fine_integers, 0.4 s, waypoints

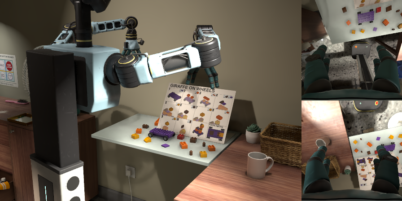R 492 -255 387, 0 0 -100, 0 100 0, 112, tips 19 -66 131, 19 66 131, -19 66 131, -19 -66 131. L 518 219 414, 0 0 -100, 0 -100 0, 112, tips 19 66 131, 19 -66 131, -19 -66 131, -19 66 131. Base. Camera -786 -1132 721, 71 66 -26, 68 -73 0
49154,-25493,38731,-2,-31396,17,11170,1858,-6584,13116,1857,6568,13122,-1857,6568,13122,-1857,-6568,13122,51810,21923,41449,31409,6,-28,11170,1857,6610,13104,1857,-6607,13105,-1857,-6607,13105,-1857,6614,13101,0,0,0

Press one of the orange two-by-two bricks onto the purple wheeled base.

49191,-25610,38734,-8,-31407,7,11170,1858,-6583,13117,1857,6567,13123,-1857,6567,13122,-1857,-6567,13122,51838,21832,41483,31422,10,-9,11170,1857,6610,13104,1857,-6607,13105,-1857,-6607,13105,-1857,6614,13101,9050,-2461,-581
